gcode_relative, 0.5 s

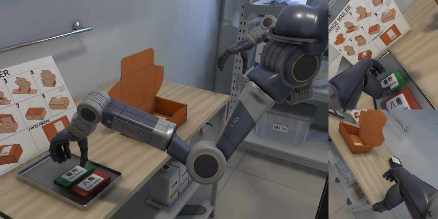R 393 -375 920, 9 4 -100, 90 43 10, 85, tips 15 -3 124, 21 96 125, 4 97 125, -13 97 122, -27 96 107. L 593 400 822, 0 0 -100, -100 6 0, 48, tips 15 -17 124, 21 -79 125, 4 -80 125, -13 -78 122, -27 -79 109. Base. Camera -22 970 1372, 44 -79 -43, -87 -50 2

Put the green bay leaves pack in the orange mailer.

T1 G91 G1 X0.0 Y0.0 Z0.0 A0.0 B0.0 C0.0 S84.5
T2 G91 G1 X6.6 Y0.3 Z-29.8 A0.0 B0.1 C-0.3 S35.4
T2 M100 (thumb) 0.4 -3.6 -0.3
T2 M100 (index) 0.0 1.5 -0.4
T2 M100 (middle) -1.0 2.7 -0.3
T2 M100 (ring) 0.0 0.9 0.0
